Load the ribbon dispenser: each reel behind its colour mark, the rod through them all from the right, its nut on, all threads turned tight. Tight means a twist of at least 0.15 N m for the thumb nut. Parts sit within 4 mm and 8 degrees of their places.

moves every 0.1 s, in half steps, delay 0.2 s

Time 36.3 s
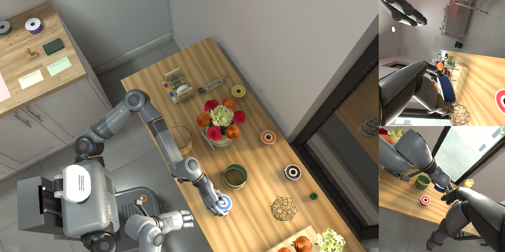C568 R475817278500600500597500524096t517487622i529606623m506607625r482607621e444805190 L521835298565575491482528594069t516497624i527411625m506411625r486458556e434794397

L468444582485480516500
L469458589484478515500
L470470596482474516500e421494541
L471480603481472514500e418504540
L471486603482472513500e421514538
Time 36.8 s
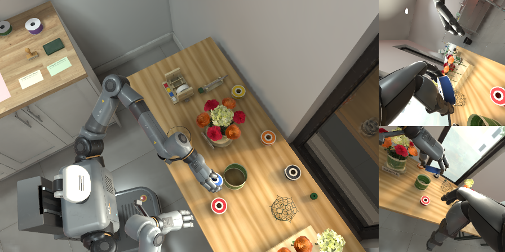C568 R475817277500600500597500524096t517487622i529606623m506607625r482607621e444805190 L513819319557582490461537585069t516497624i527411625m506411625r486458556e413784408

L471490606481472514500e421520535
L473490605481472514500e423520528
L473492605481470514500
L471490606482470513500
L471490606482472513500
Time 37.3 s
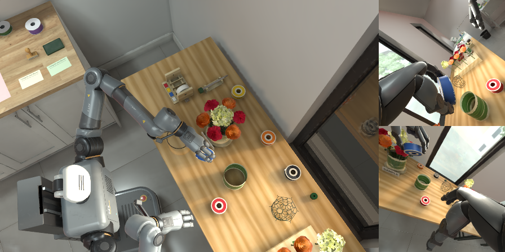C568 R475817278500600500597500524096t517487622i529606623m506607625r482607621e444805190 L504815347548587488437544564069t516497624i527411625m506411625r486458556e392787418

L473490605481472514500
L473490605481472514500
L472490607482470513500
L472490607482470513500
L473494605481472514500
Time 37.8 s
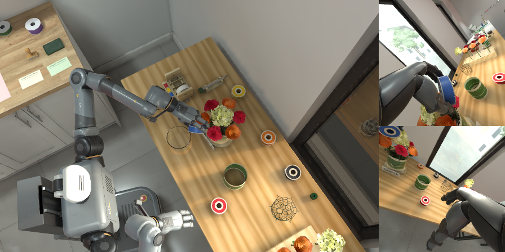C568 R475817278500600500597500524096t517487622i529606623m506607625r482607621e444805190 L497812376541590484418544536069t516497624i527411625m506411625r486458556e374794422

L473502605481472514500
L474512600482474513500
L474526598481476512500
L475540592481476512500
L476554591482478513500e480518499
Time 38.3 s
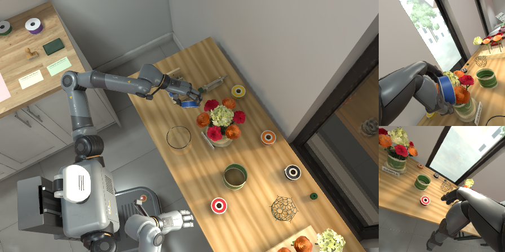C568 R475817278500600500597500524096t517487622i529606623m506607625r482607621e444805190 L489812404534591478407536505069t516497624i527411625m506411625r486458556e363799422

L478562587482480513500
L479564585481480512500
L478568587481480512500
L478564587482480510500
L476566588481478512500
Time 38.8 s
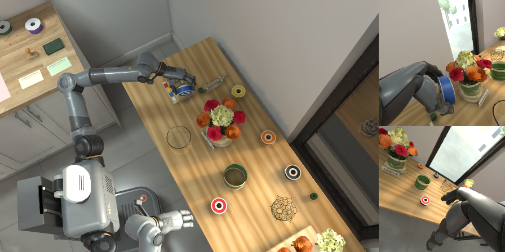C568 R475817278500600500597500524096t517487622i529606623m506607625r482607621e445805190 L482827428530590468405524481069t516497624i527411625m506411625r486458556e358803421

L477566585481480512500
L477566585482480513500
L480562577485482510500
L483558566487484509500
L486554550490488506500
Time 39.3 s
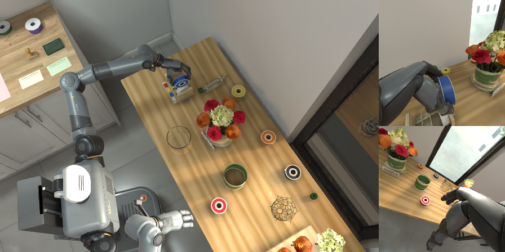C568 R475817278500600500597500524096t517487622i529606623m506607625r482607621e445805190 L476845450527586457409509460069t516497624i527411625m506411625r486458556e361802422

L491544535494492505500
L495526518497496503500
Lt503481500r500499500
hold
hold
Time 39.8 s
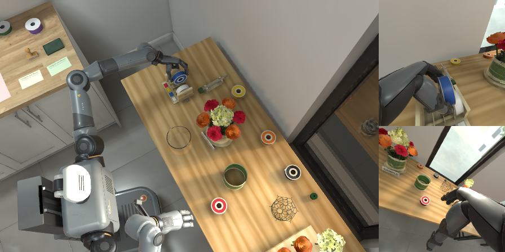C568 R475817278500600500597500524096t517487622i529606623m506607625r482607621e445805190 L473857462527584452413500451069t516497624i527411625m506411625r486458556e367801423

hold
hold
hold
L495510497499498499500
L490522495
L493536495497500500500t500481500
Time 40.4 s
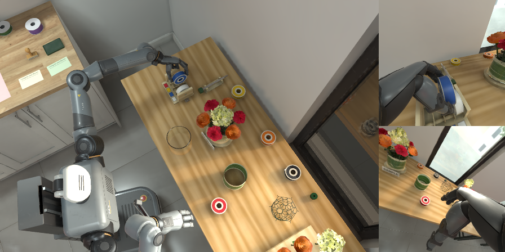C568 R475817278500600500597500524096t517487622i529606623m506607625r482607621e445805190 L473857462527584452413500451069t518497624i527411625m506411625r486457556e367801423

L497544497
L500548500
L500544500
L500540500
L497536500
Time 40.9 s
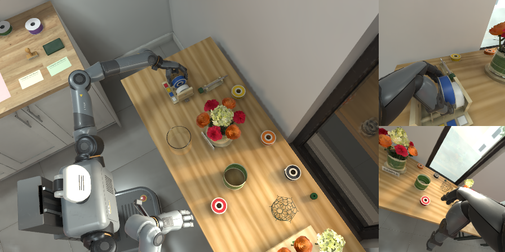C568 R475817278500600500597500524096t517487622i529606623m506607625r482607621e445805190 L472868461527583451413500451069t516497624i527411625m506411625r486457556e368802424

L499530501
L500524500
L500514500
hold
hold
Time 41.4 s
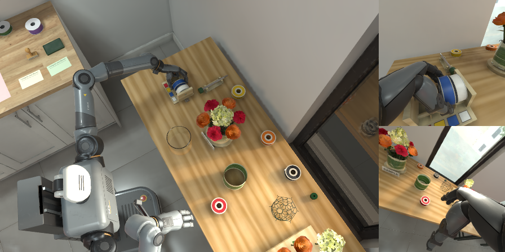C568 R475817278500600500597500524096t517487622i529606623m506607625r482607621e445805190 L471876461527583451413500451069t516497624i527411625m506411625r486457556e372802424

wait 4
Lt501490500i500505500m500505500
Lt501500500i500501500m500501500
Lt500501500i500499500m500499500
Lt500501500i500498500m500498500
Lt500501500i500497500m500497500
